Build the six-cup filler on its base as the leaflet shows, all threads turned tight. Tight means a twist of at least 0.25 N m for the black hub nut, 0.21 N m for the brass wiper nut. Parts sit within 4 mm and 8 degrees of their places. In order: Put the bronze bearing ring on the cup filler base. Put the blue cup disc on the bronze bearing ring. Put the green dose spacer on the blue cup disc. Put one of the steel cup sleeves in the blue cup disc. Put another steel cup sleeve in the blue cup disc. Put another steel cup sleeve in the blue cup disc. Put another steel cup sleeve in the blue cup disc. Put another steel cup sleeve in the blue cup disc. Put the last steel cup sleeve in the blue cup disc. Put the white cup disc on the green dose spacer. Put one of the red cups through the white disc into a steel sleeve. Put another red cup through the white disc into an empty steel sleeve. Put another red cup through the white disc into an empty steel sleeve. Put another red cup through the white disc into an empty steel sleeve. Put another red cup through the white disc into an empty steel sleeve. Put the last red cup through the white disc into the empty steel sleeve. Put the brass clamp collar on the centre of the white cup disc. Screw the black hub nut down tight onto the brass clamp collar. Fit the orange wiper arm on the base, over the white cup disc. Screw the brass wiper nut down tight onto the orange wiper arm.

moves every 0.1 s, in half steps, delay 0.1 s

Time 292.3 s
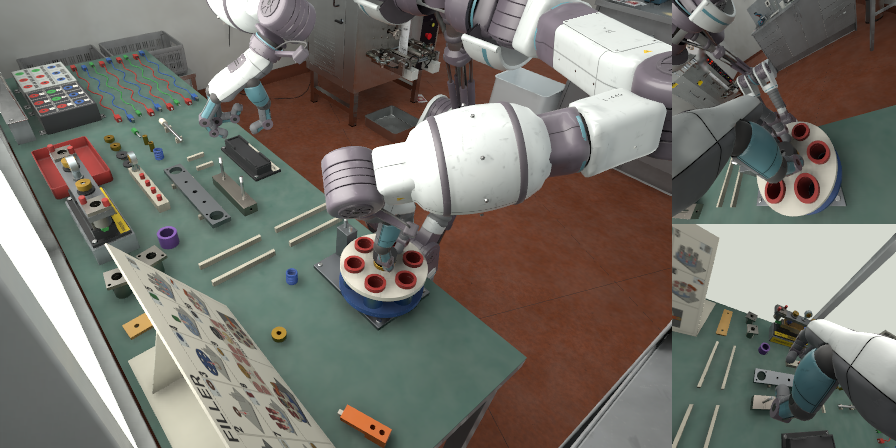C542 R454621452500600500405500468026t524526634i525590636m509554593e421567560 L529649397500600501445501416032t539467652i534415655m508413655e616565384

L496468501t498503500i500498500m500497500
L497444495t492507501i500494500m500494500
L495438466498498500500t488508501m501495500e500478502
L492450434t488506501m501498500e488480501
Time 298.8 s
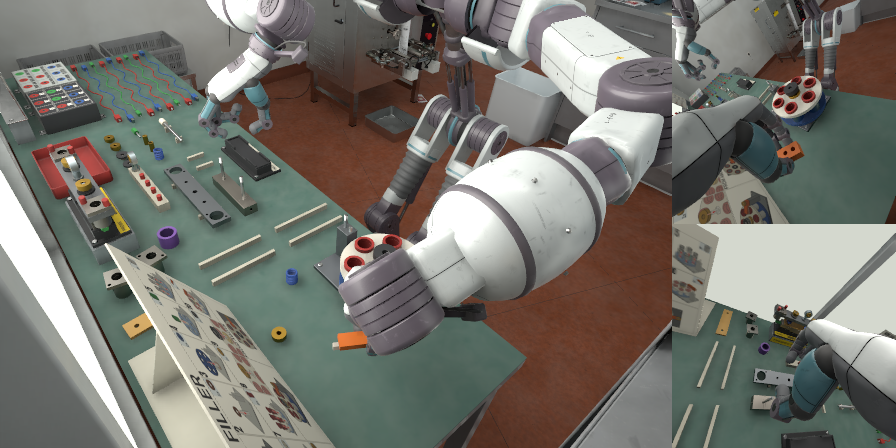C542 R453621452500600500405500468026t524526634i525590636m509554593e421567560 L518644350501600499521498402018t521463653i534425655m509425654e605568384

L496492556503450503500
L496492556502450502500e580492512
L496490556502450502500
L496488556501450504500
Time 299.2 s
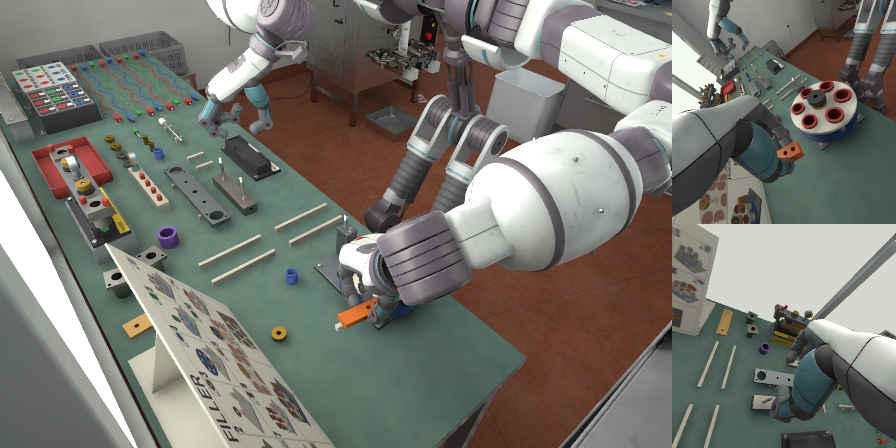C542 R453621452500600500405500468026t524526634i525590636m509554593e421567560 L517642362501600499555499416018t521463653i534425655m509425654e623567385

L496492556501450504500
L496490556500452502500
L496490556500452502500e563494519
L496490556500450502500
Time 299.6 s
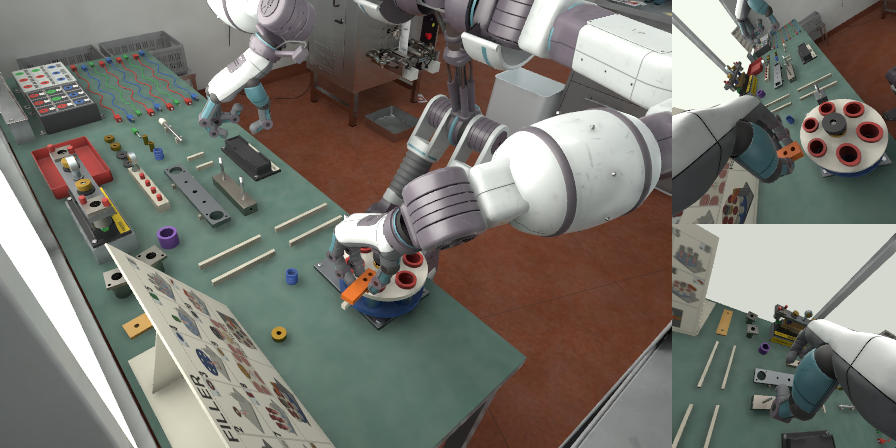C542 R453621452500600500405500468026t524526634i525590636m509554593e421567560 L516640374501600499581499442018t521463653i534425655m509425654e638567389

L496492556500450502500
L496492556500452502500
L496490556500452502500
L496490556500452502500
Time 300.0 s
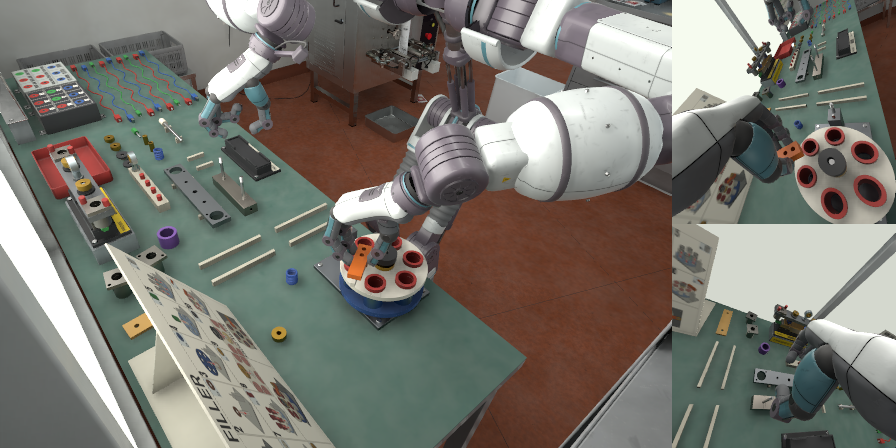C542 R453621452500600500405500468026t524526634i525590636m509554593e421567560 L515638387501600499597499475018t521463653i534425655m509425654e649567392

L496490556500452502500
L496492558500450502500
L496492558500450502500e502490500
L494492557500452502500e489486498
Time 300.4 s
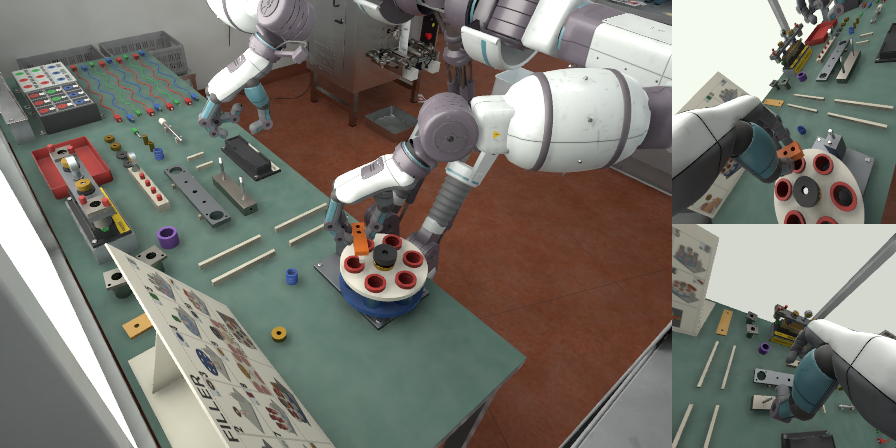C542 R453621452500600500405500468026t524526634i525590636m509554593e421567560 L515637399501600500599499512018t521463653i534425655m509425654e654567394

L494492557500452500500
L496498558502452500500t504477493i497513496
L496500556500452500500
L495502546500460500500
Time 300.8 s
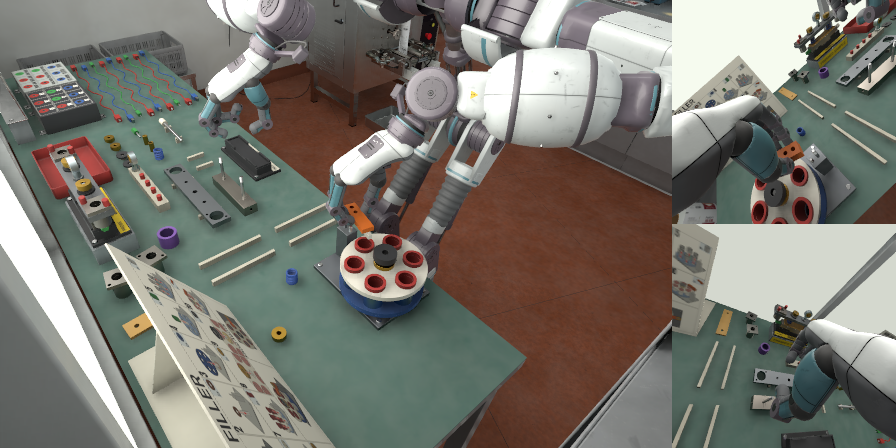C542 R453621452500600500405500468026t524526634i525590636m509554593e421567560 L514635411500600500589500546018t522463653i534425655m509425654e650565393

L496510529500474500500
L499514513500486500500
L499512504
L500506500
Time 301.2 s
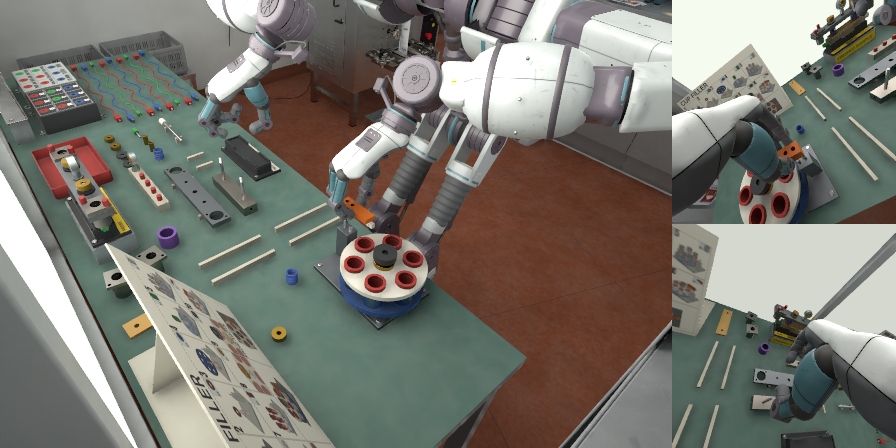C542 R453621452500600500405500468026t524526634i525590636m509554593e421567560 L513637417499600500579501561018t522463653i533425655m509425654e642563390

hold
L500500500
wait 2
L500504500502500500500
L500508502
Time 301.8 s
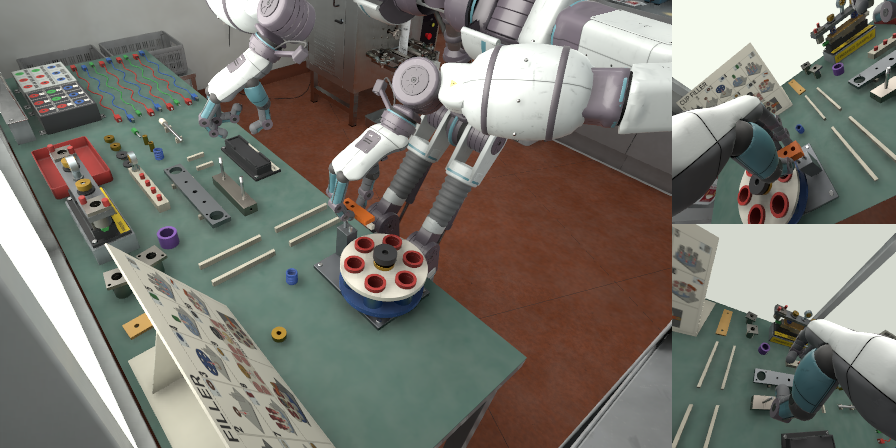C542 R453621452500600500405500468026t524526634i525590636m509554593e421567560 L513638417500600500579500561018t522463653i533425655m509425654e641564390

L500508502502500500500
L500506500
L500504498
L499506496
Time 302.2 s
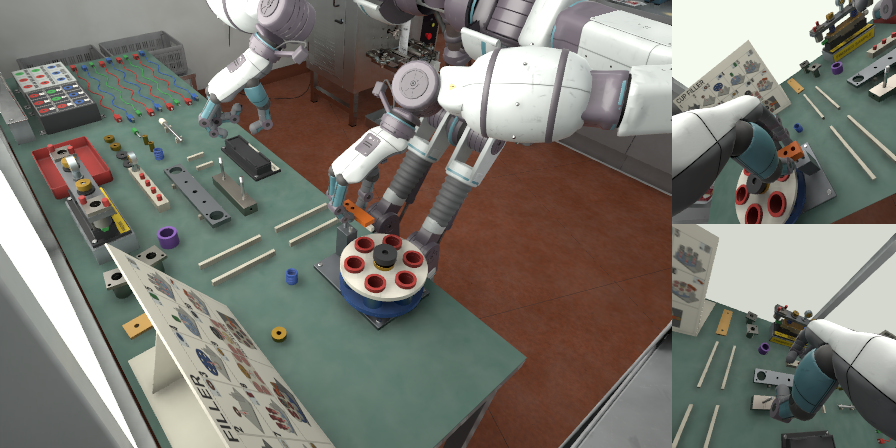C542 R453621452500600500405500468026t524526634i525590636m509554593e421567560 L513639417500600501579499561018t522463653i533425655m509425654e641564390

L497506497
L497506497
L500508498t502477493i498514495m500510496
L502508502
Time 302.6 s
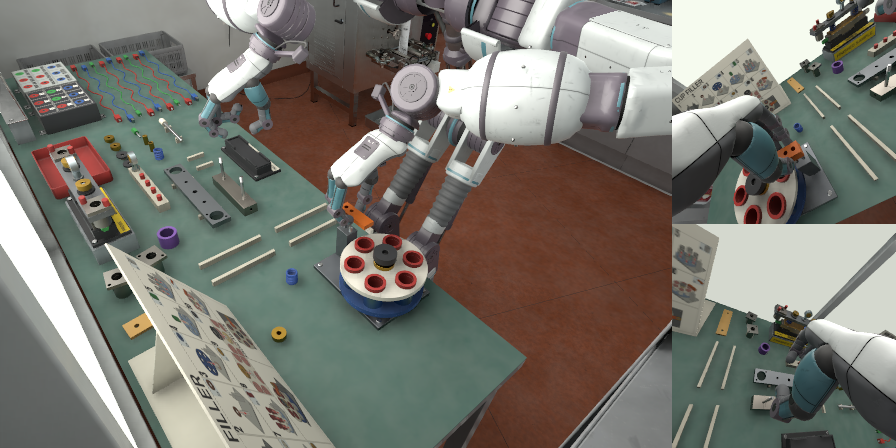C542 R453621452500600500405500468026t524526634i525590636m509554593e421567560 L513641416500600501579499561018t522463653i533425655m509425654e640564390

L500504502
hold
hold
hold
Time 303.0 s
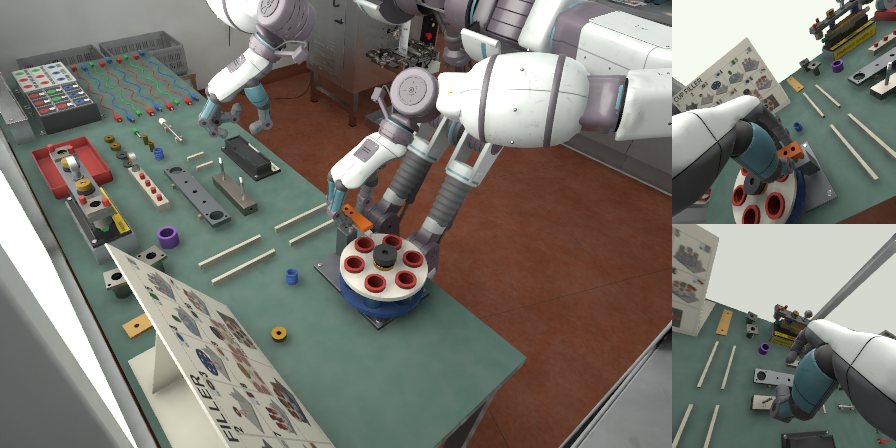C542 R453621452500600500405500468026t524526634i525590636m509554593e421567560 L513642417500600501579499561018t522463653i534425655m510425654e640565389

L500514500
L500528500e491502498
L500532500
L500526502
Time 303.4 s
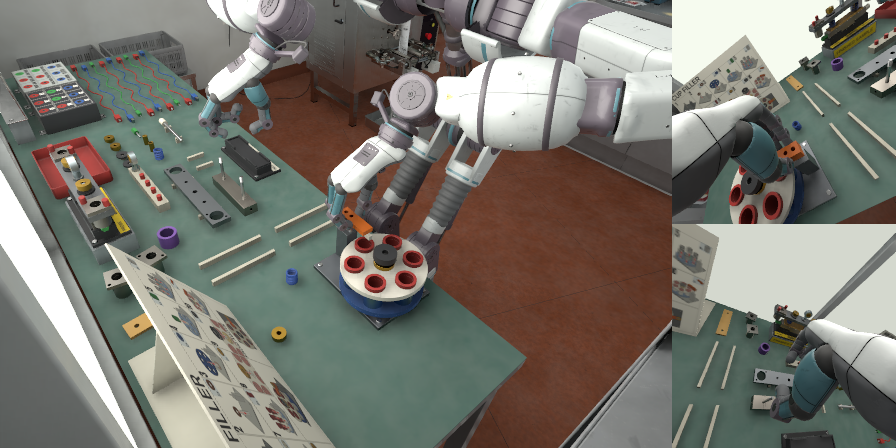C542 R453621452500600500405500468026t524526634i525590636m509554593e421567560 L513645416500600501579499561018t521463653i534425655m510425654e640565389

L500528502i498512496m498511495
L500530502
hold
L502522500
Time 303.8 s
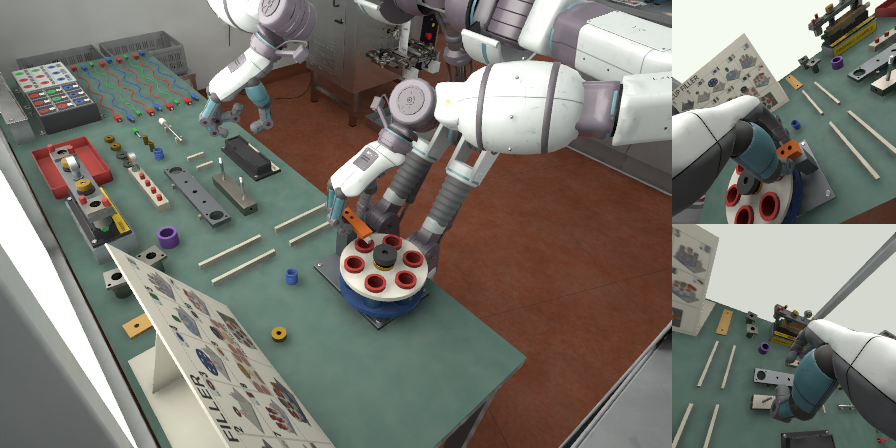C542 R454621453500600500405500468026t524526634i525590636m509554593e421567560 L513647416499600501579500561018t521464653i533426654m509426653e639566389

L502514500
hold
Lt501482495i499509497m500508497
Lt500494499i500503499m500503499
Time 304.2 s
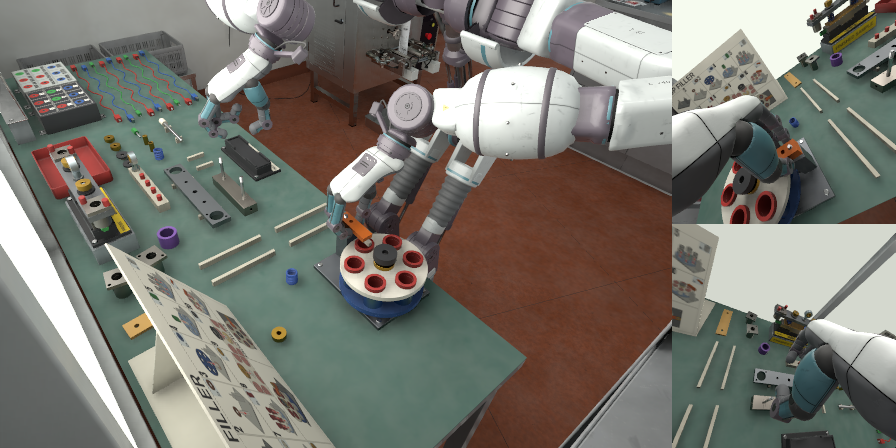C542 R453621452500600500405500468026t524526634i525590636m509554593e421567560 L513649416500600501579499561018t522464653i534425655m508426653e639566389

Lt500501500i499500500m499500500
Li499500500m500499500
Lt500501500i500499500
Lm500499500
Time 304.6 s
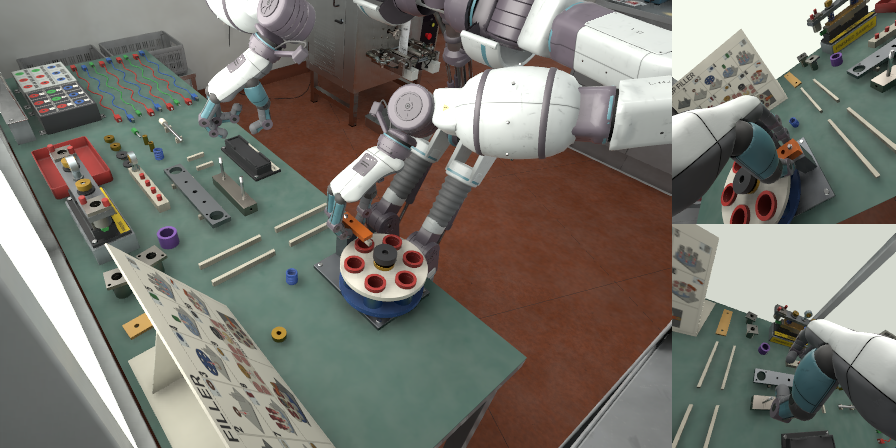C542 R453621452500600500405500468026t524526634i525590636m509554593e421567560 L513649416500600501579499561021t522466653i533424655m508424654e639566389

Lt500503500i500497500m500497500
Lt500506500i500492499m500492500
Lt500505500i500492499
Lt500501500i500495500
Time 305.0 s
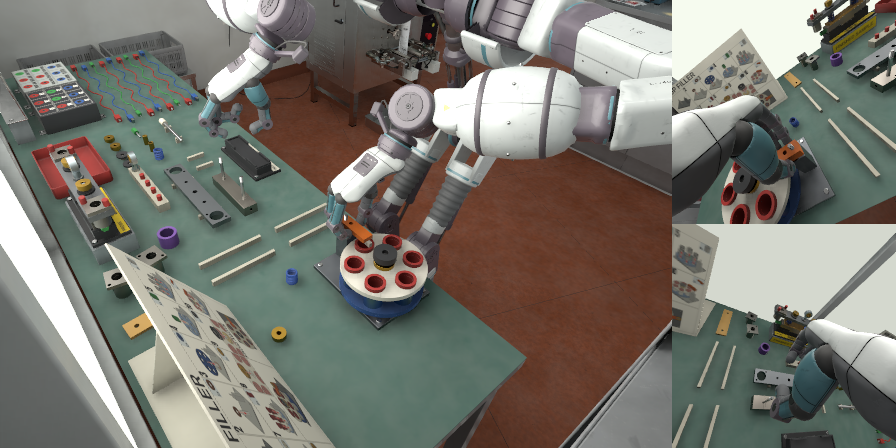C542 R453621452500600500405500468026t524526634i525590636m509554593e421567560 L513649416500600501579499561028t522469653i533420655m508421654e639566389

Lt500498500m500498501
L500494500
L500488500
L500486500
